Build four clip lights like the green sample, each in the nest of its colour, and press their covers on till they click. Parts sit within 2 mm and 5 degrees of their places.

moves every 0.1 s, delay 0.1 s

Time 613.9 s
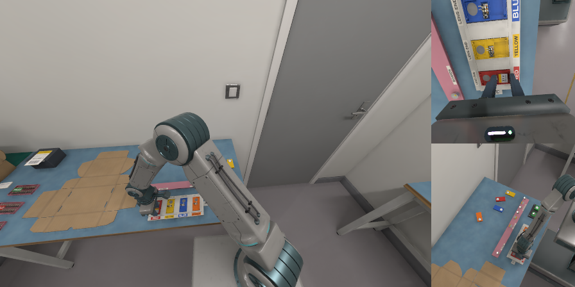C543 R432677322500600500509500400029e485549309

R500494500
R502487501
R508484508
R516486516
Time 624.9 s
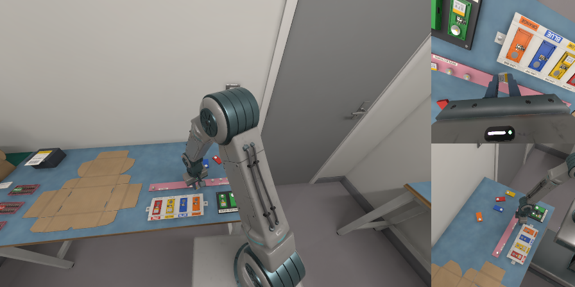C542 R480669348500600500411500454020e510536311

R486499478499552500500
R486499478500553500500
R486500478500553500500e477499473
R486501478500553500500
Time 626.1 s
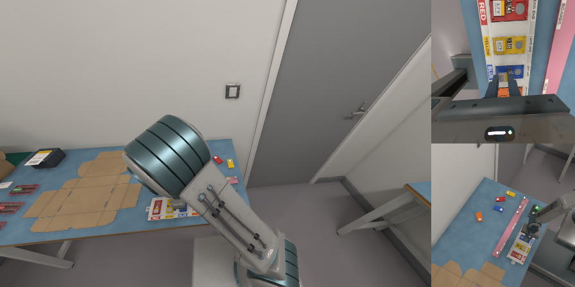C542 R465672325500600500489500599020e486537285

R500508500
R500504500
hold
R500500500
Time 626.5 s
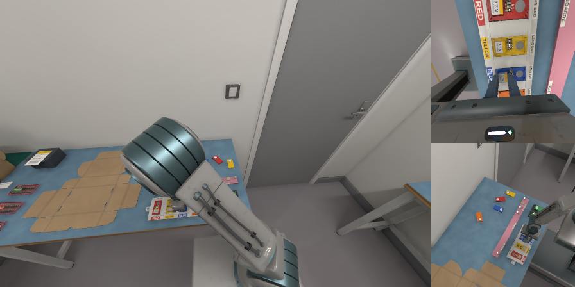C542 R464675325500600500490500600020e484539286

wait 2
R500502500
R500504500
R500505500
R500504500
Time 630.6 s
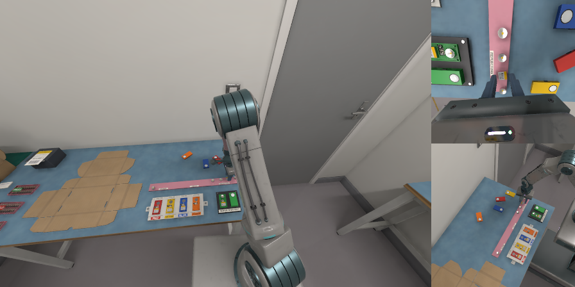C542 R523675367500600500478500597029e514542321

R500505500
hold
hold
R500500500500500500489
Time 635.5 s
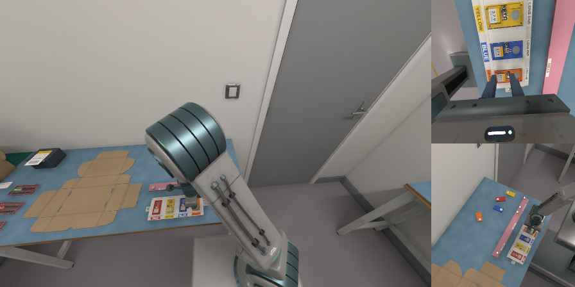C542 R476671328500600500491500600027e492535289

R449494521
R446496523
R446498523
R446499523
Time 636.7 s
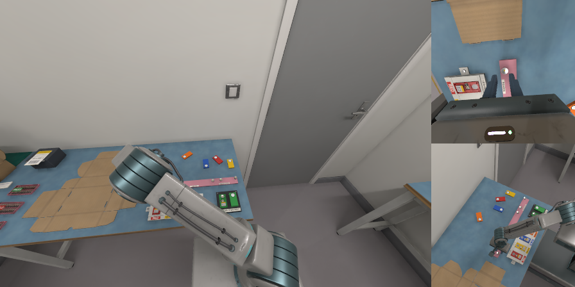C542 R419672353500600500491500600026e464565295

hold
R500502500
hold
hold
R501503500500497500500
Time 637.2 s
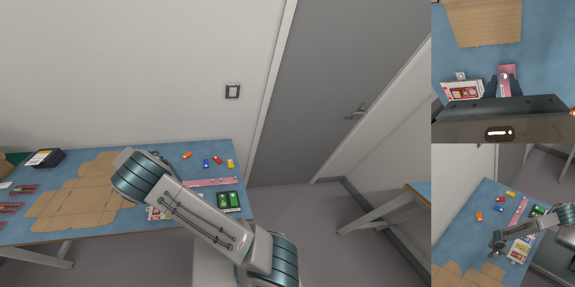C542 R418674353500600500491500600026e463565296

R502506500500495500500
R501508500
R501508501
hold
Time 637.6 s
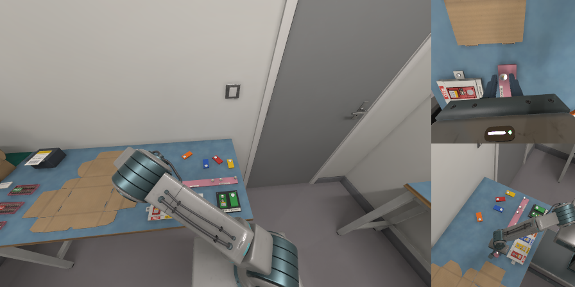C543 R419676353500600500487500599026e463566296

hold
hold
R500500499500500500490
hold
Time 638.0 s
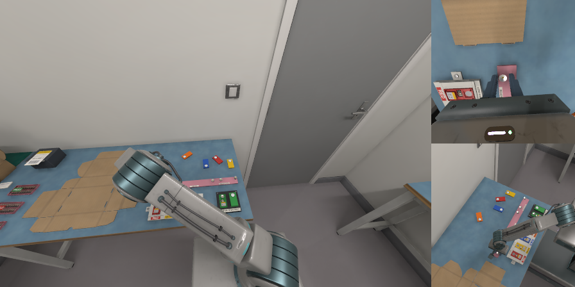C542 R419678354500600500487500599026e463567297

R500500500
hold
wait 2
R500494500
R501487499
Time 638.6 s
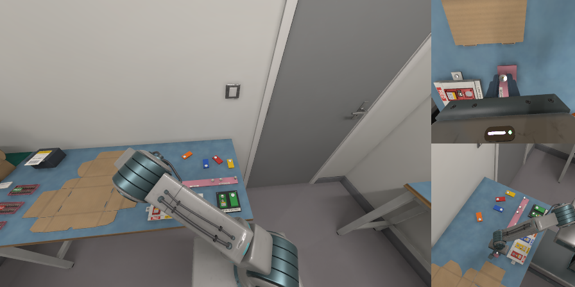C542 R419678353500600500487500599017e463567297

R505482493
R510482485
R515486475500501500500
R520491467500502500500
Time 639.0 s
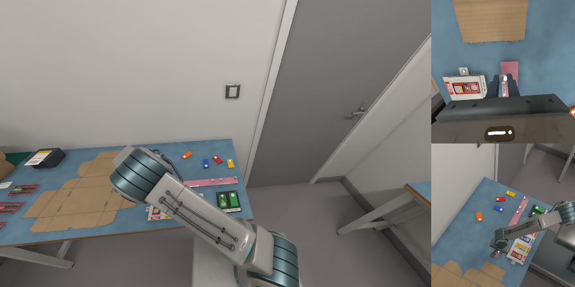C543 R421672351500600500487500599017e465561294

R522496464500503500500
R521500466
R516506474
R511510482499501499500
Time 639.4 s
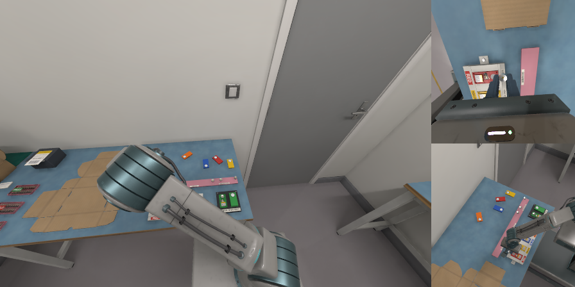C542 R429669337499600501490499600017e470552285

R506512491
R502512497
hold
R500503501
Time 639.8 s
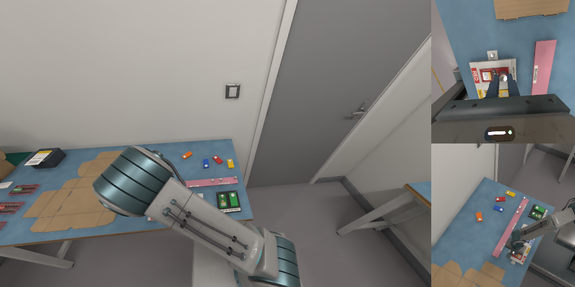C542 R431674332500600500491500600017e469552284

hold
hold
R500502500
R500504500
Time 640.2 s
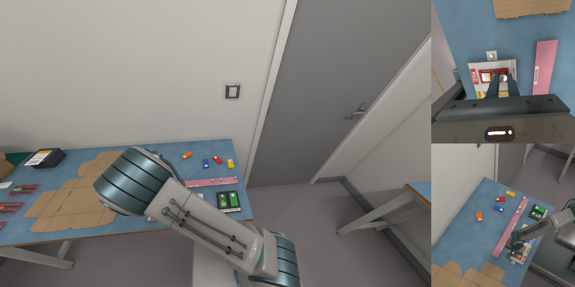C542 R432675332500600500491500600017e469552284

R500505500
R500503500
hold
hold
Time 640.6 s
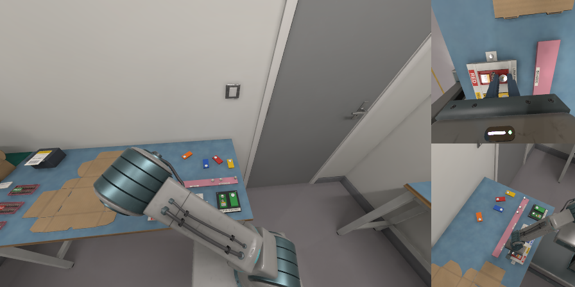C542 R432676332500600500491500600017e468553285

R500500500500501500509
hold
hold
hold
R501500500
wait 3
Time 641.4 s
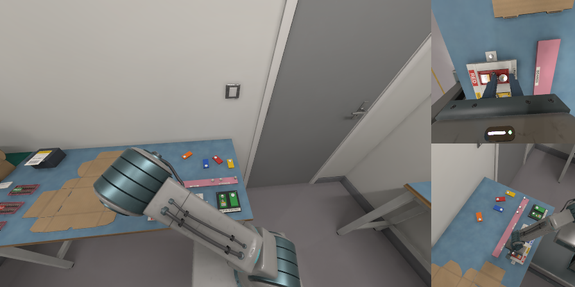C542 R432677332500600500492500600026e468553285

R500494500
R502488500
R511485505
R523487511
R538490519
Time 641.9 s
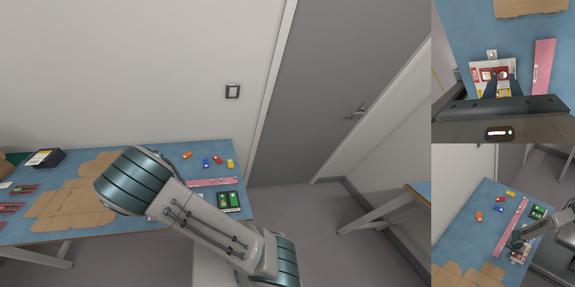C542 R433673333500600500492500600026e471551284

R549493524
R557494528
R560496529500499500500
R561497529
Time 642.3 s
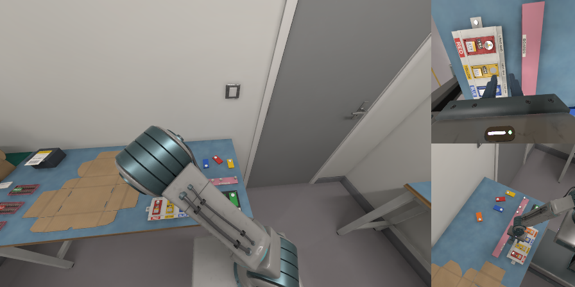C542 R452669342500600500492500600026e479544291

R561499529
R560500529
R560501529
R557502528
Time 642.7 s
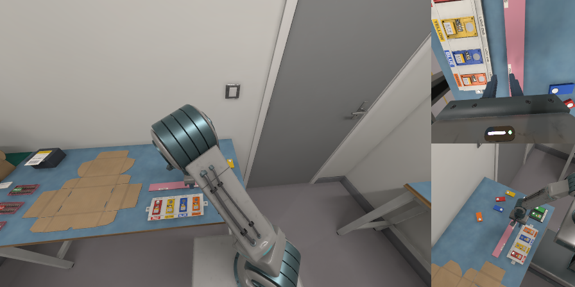C542 R476669353500600500491500600026e491540301

R552504525
R540507520
R527508514501500500500
R513510507
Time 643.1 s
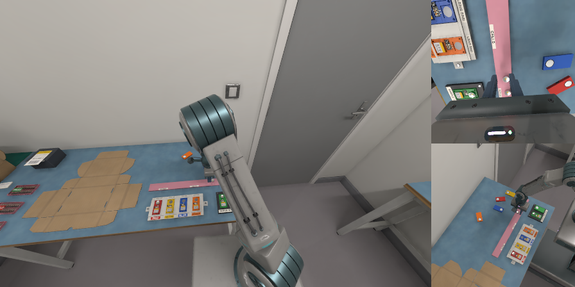C543 R498670363500600499491501600026e500541311

R504510501
R500507500
hold
hold
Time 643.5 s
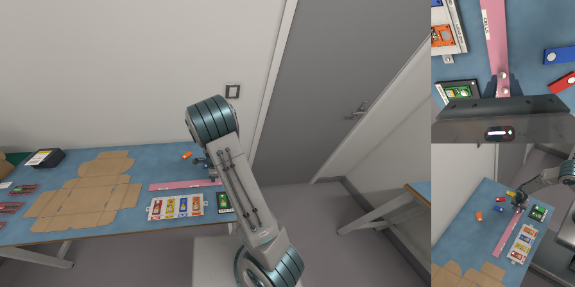C543 R501674364500600500491500600026e501542314

hold
R500503499
R500506498
R500509498
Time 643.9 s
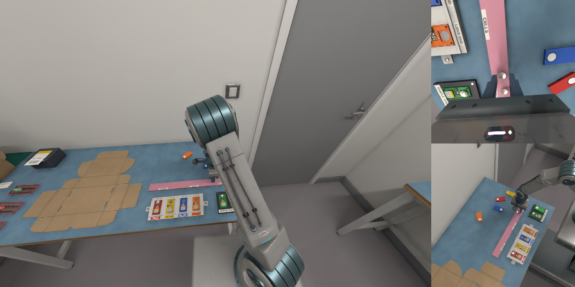C542 R501675364500600500491500600026e501543315

R500508499
R501505499
hold
R500500500
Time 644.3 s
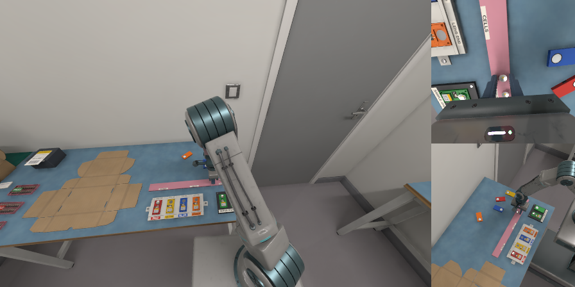C543 R501678364500600500491500600026e501544316

R500500500500500500489
R500500500
hold
hold
hold
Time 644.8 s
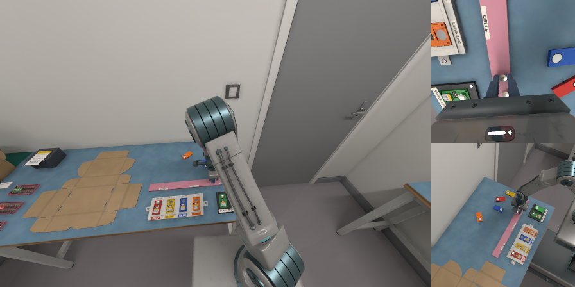C542 R501678364500600500491500600017e501544316

hold
R500494500
R498487499
R490483494
R479485487
R465488479
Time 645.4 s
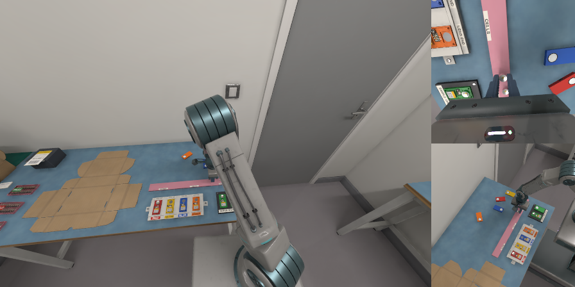C543 R498673362500600500491500600017e499541311

R454491473
R447493468e474498468
R444495467
R443498466
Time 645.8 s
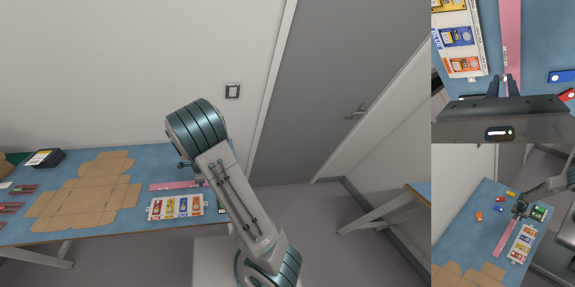C543 R482669353500600500491500600017e493539301

R444500467
R447502468499500500500
R451504471
R463508478
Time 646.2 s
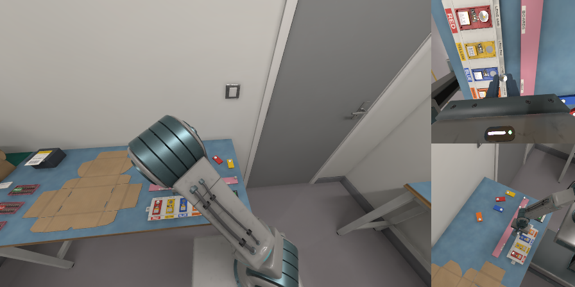C542 R459669340500600500491500600017e483541290

R475510485
R488512493
R495511498
R500508500
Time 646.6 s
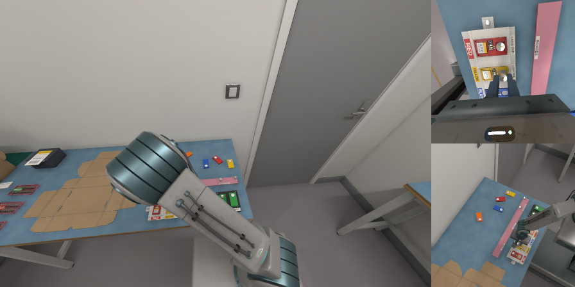C542 R447673333501600500491500600017e476546286

hold
hold
hold
R500501501
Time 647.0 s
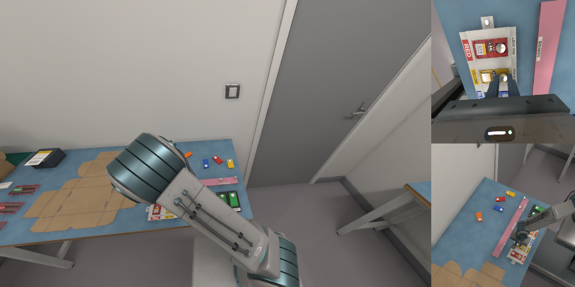C542 R447675333500600500491500600017e475547287

R500503501
R501505500
R501504500
hold
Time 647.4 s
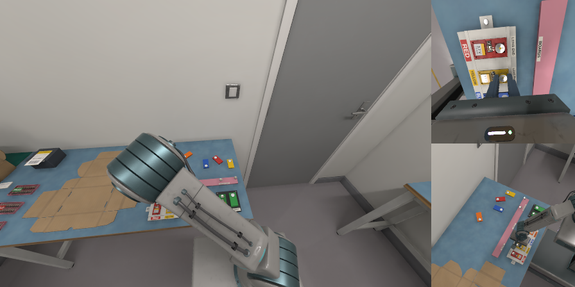C542 R448676334500600500491500600017e475547287

R500501500
hold
hold
R500500499500500500509
